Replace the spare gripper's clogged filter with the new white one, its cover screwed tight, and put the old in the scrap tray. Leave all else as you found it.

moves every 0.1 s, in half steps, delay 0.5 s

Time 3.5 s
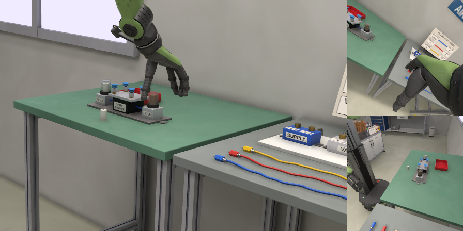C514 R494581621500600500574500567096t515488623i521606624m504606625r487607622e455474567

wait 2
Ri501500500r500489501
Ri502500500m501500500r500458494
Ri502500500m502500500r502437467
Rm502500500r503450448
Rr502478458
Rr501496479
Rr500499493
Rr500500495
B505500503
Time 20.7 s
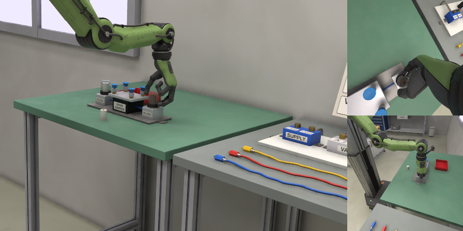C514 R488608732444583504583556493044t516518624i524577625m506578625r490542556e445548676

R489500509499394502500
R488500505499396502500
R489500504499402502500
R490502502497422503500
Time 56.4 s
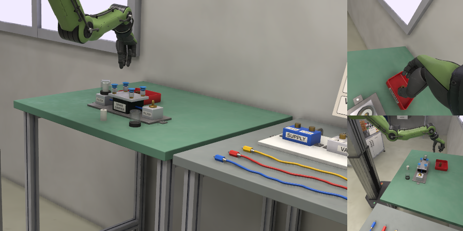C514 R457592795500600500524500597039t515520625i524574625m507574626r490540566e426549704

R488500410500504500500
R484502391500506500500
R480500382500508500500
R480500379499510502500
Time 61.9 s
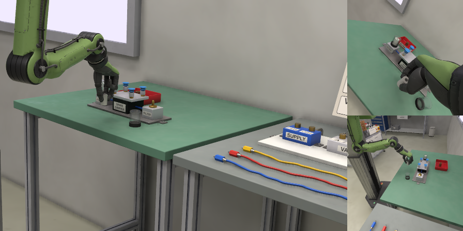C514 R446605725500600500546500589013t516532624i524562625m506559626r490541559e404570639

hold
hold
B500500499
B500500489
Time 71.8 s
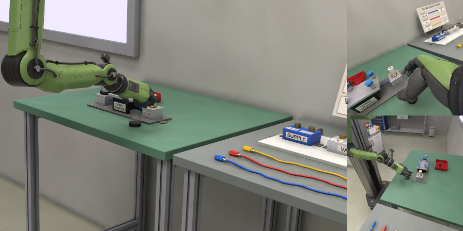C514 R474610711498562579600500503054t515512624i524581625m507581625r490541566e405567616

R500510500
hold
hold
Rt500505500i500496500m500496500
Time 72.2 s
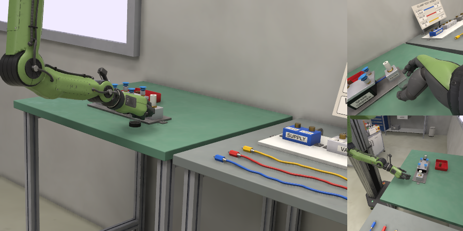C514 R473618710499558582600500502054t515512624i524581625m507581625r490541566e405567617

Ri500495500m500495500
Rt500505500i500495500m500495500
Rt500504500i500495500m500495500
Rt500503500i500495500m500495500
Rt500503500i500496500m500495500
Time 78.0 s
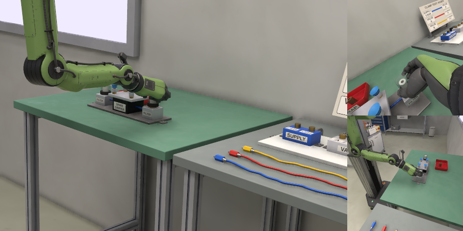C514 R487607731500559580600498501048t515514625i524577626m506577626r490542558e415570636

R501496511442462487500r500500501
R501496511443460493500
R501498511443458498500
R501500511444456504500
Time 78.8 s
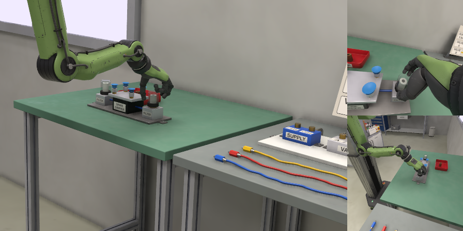C514 R487607732493597523587494549055t515511625i524582626m506582625r490540566e425568652

R498502506463442513500
R498502506468438512500
R495504506474436512500
R495502503480438511500
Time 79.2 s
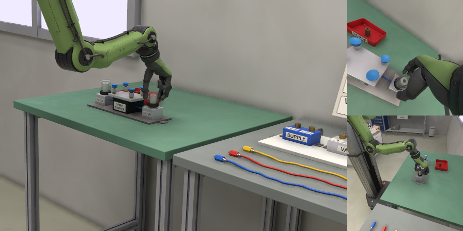C514 R488607732485597481565524572055t515512625i524582626m506582625r490540566e435561668

R496502502486450509500
R497500500492466506500
R499500502497484503500
hold
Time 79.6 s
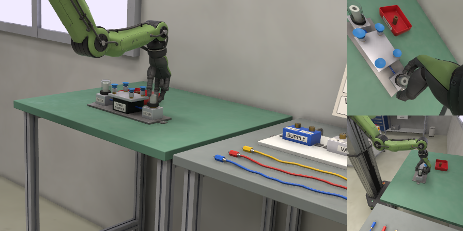C514 R487607732492587451526549583055t515512625i524582626m506582625r490540566e442552680

R500500500
hold
R500500500500500500500t500504500i500496500m500496501
Rt500505500
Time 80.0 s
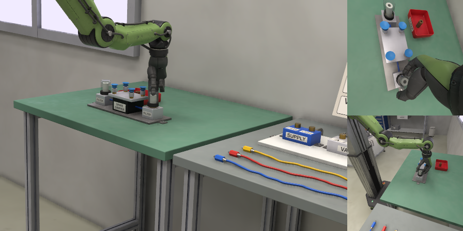C514 R487607732503582443498557582055t515512625i524582626m506582625r490540566e444549684

Ri500499500m500495500
Rt500504500m500500499
Rt500504499i499501499
Rt500504500
Rt500504500
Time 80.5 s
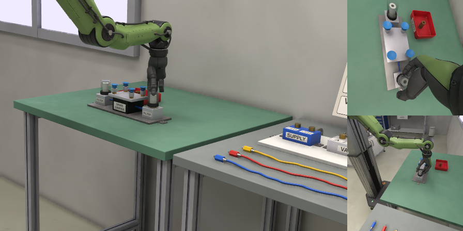C514 R487608733504582443496557582051t515514625i524580626m506580626r490540566e444548685

Rt500501500i500498500m500498500
R500500500500502500500t500502499i500497500r500500498
R500500500500516500500i500496500m500497500r500500497
R503500500500536500500t500503499i500497500
R507500498500564500500i500498500r500500497
R508500497501588498500i500499500
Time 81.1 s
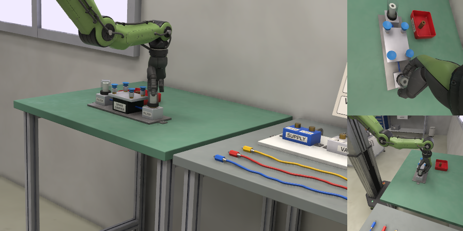C514 R487607733504582443496557582047t515519625i523581625m506581625r490540566e444549685

R510500495501600498500t501503500r500501498
R508500494501602498500
R507500492500602500500
R504500493500604500500
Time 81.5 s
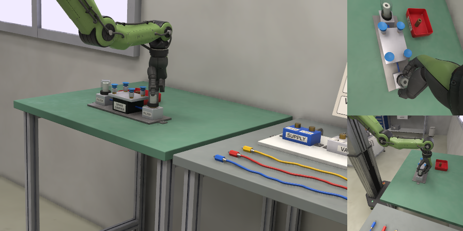C514 R487608733494582443511557581046t514519624i524579625m506580625r490540563e445548684

R502500491500604500500
R501500490503604500500
R499500492502602501500
R498500490502602501500
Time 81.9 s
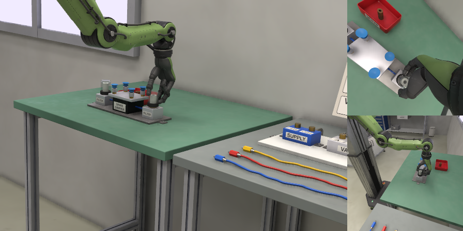C514 R487608733458583462563556554045t514519624i524580625m506580625r490541561e446550680

R497500492502604501500t502502500i499498500m500496499
R495500493500604503500
R494500495500602503500t502503500
R494500498500602503500m500497500
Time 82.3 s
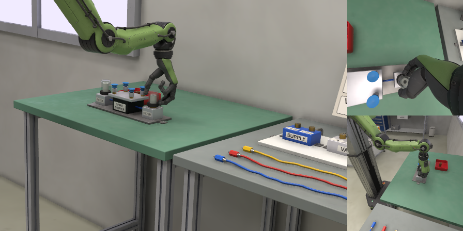C514 R487608732444583502583556496045t514520624i524580625m506580625r490541561e445554675

R493500499500604503500
R492500501500604503500
R490500502500602503500
R492500503500596503500
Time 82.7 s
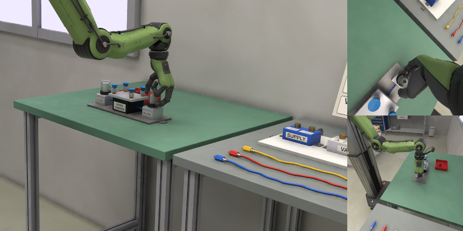C514 R487608732460582541557557441045t515519624i523579625m506579625r490541561e441557672

R493500505502576501500
R496500505500552500500
R499500504500528500500
hold
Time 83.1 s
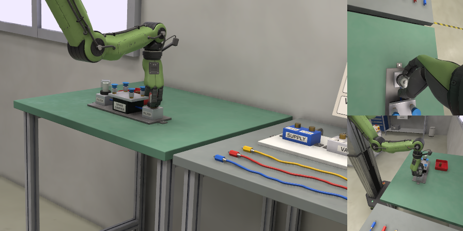C514 R487608732498582557500557418045t515519624i523579625m506579625r490541561e437559672

hold
Rt502503500i500499500m500498500
R500500503501496498500t501501500m500499500
Rt500499500i500501500m500501500
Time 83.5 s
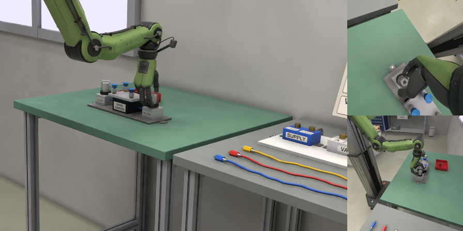C514 R487608732525582551461557427045t515519624i523579625m506579625r490541561e436559674

R502500501500494500500t500497500i500502500m500502500
R503500500500480500500t500496500i500503500m500504500
R504502498501462498500i500503500
R505502497501430498500m500502500
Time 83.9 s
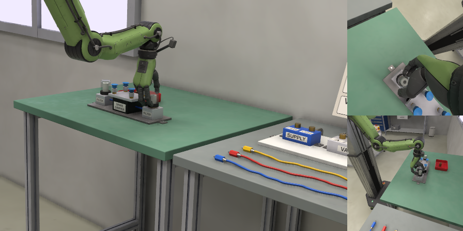C514 R487608732525582551460557428045t515519624i523580625m506580626r490541561e436559674

R507500498500402497500t500497500m500499500r500500501
R508500499500388497500t500497500i500498500r500499503
R509500502500384497500r500499504
R509500505498384499500
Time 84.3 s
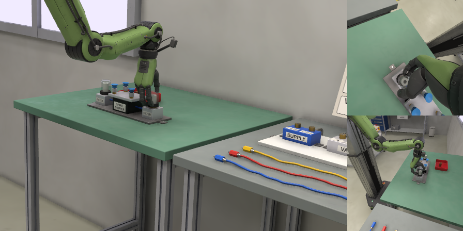C514 R487608732518582554471557423052t515516624i523583625m506583626r490541561e437559673

R509498508498384499500t500499500r500500502
R506498508498382499500
R503500508498382499500r500500501
R501500511498384499500
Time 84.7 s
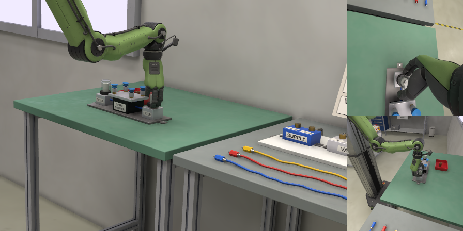C514 R487608732476582552534557425054t515513624i523582625m506583626r490540564e440558672

R499500513500384500500
R496500510500384500500
R495500509500382500500
R492500509499382502500
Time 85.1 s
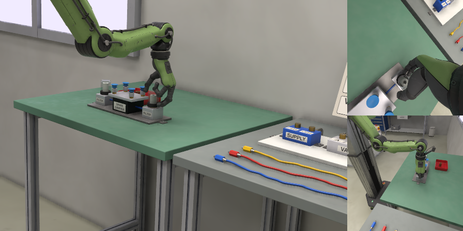C514 R488608732446583514579556477055t515512624i523582625m506582626r490540566e445554675

R491498508499384502500
R490500505500384500500
R489500504500390500500
R490500502499414502500
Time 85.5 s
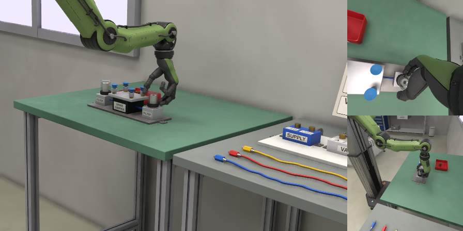C514 R487608733454582468569557545055t515512624i523582625m506582626r490540566e447550680

R494500500499442502500
R498500499500470500500
hold
hold
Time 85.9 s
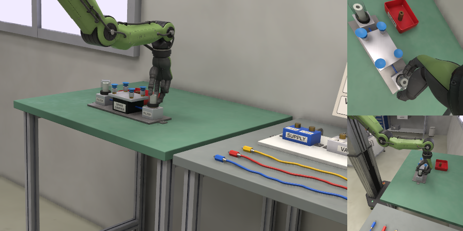C514 R487608733493582443513557581055t515512624i523582625m506582626r490540566e445548684

R499498502500500500500
hold
Rt500504500i500496500m500495500
R500500500t500505500i500495500
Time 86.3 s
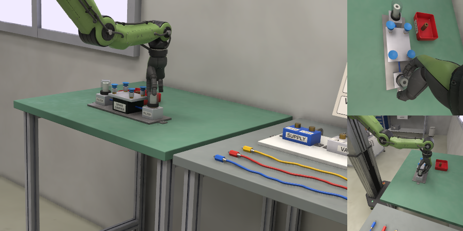C514 R487608733508582443490557581055t515512624i523582625m506582626r490540566e444548685

Ri500495500m501495500
Rt500504500i500499500m501494500
Rt500504500m500499500
Rt500502500i500498500m500498499
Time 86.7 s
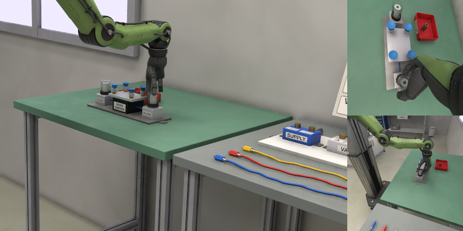C514 R487608733508582443490557581053t515513624i523581625m506581626r490540566e444548685

Rt500507499i500496499m500496498r500500498
Rt501511498i500494499m500493498r500500497
R500500500500502500500
R501500498500518500500t501511498i499494499m500492498r500500497
R504500498500538500500i499495500r500500497
R507500498500564500500
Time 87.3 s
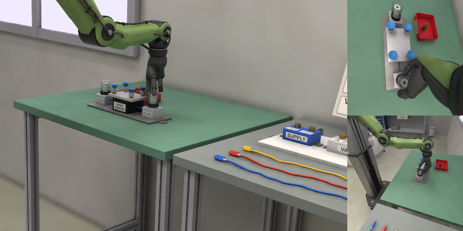C514 R487608733508582443490557581046t515517625i524578625m506578625r490540566e444548685

R508500497500588500500r500500497
R511500494500602500500
R511500491500606500500t504511499r500501497
R509500489500606500500
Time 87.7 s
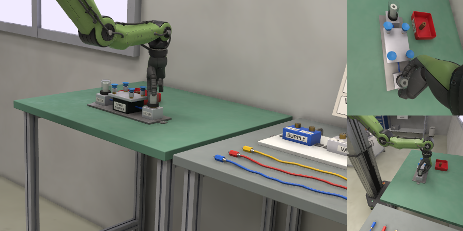C514 R487608733501582443501557582043t514518624i524575625m506578625r490540561e445548685

R506500490500606500500
R505500488500606500500t504511498r500501499
R502500489499606502500
R499500489500606503500
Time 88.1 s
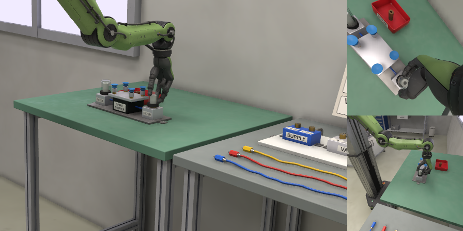C514 R487608733465583456554556563043t513518624i523575625m506578625r490541558e446549682

R496502489502606501500m500491498r500501499
R495502490502606501500
R494502492500606503500
R491502495499606504500
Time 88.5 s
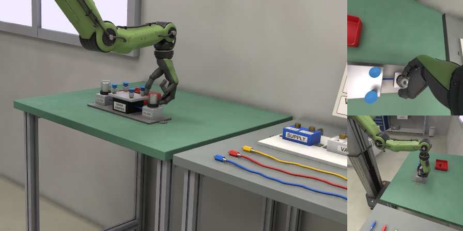C514 R488608733445583494583556508042t514519624i524575625m506578625r490542557e446553677

R490500496502604504500
R489500501502604504500
R487500502502604504500
R488500505502604504500
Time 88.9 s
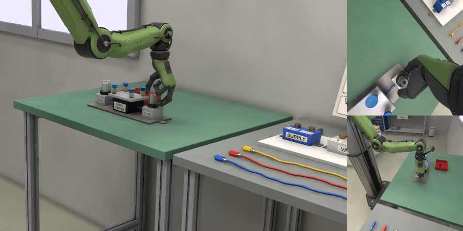C514 R488608732457583536565556448043t516518624i524574625m506577625r490543556e442557672

R488500505500600503500i500498500m500493499
R491500508502578501500
R493500508502554501500
R496500507502528501500
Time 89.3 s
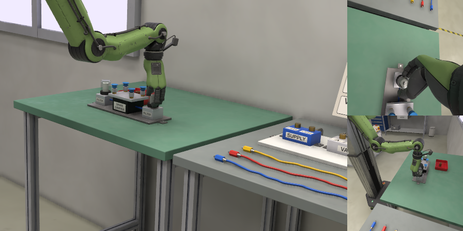C514 R487608731492582556510557418043t515517624i523574625m506577625r490543556e438559671

hold
hold
R499500504t502508499m500495499
R499500504504498498500t501503500i500499500m500498500
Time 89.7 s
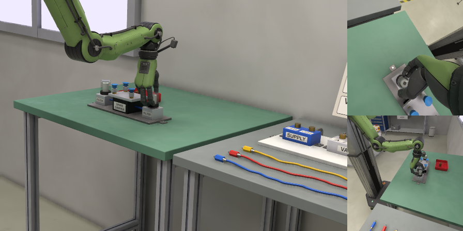C514 R487608731523583551463556426043t514517624i524574625m506577625r490543556e436559673

R499500504504496498500t500499500i500501500m500501500
R500500503501494498500t500498500i500502500m500502500
R502502501501480498500t500497500i500503500m500504500
R504502501501462498500t500496500i500504500m500505500
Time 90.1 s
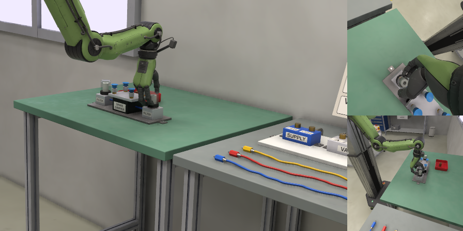C514 R487608732525583550459556428043t515518624i524574625m506577626r490543556e436558674

R506502500501430498500t500496500i500506500m500503500r500498504
R509500502501402498500i500506500m500501500r500499505
R510500501500388497500i500503500r500499505
R510500504500384497500i499500500r500499506
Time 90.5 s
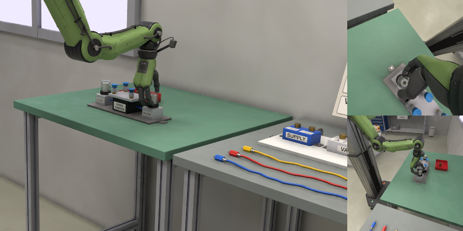C514 R487608732522582552465557425047t515516624i524577625m506580626r490543556e436559673

R509500505500384497500i500499500r500499505
R508498509500382497500r500499504
R506500508498382499500
R503500508498384499500
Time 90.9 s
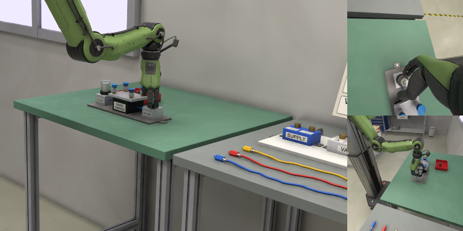C514 R487608732487582556517557420056t514512624i524583625m506582626r490542560e439558672

R502500510498384499500
R498498511498382499500
R496500510497382500500
R495500509497384500500
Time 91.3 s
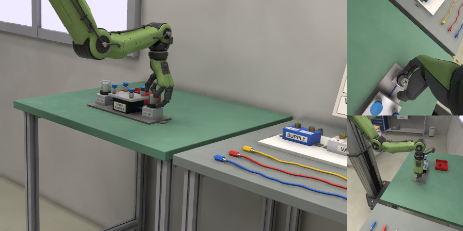C514 R487608732450583526573556461055t514512624i524582625m506582626r490540566e443556674

R494500510500384500500
R491500508500384500500
R488500505499384502500
R489498504499390502500
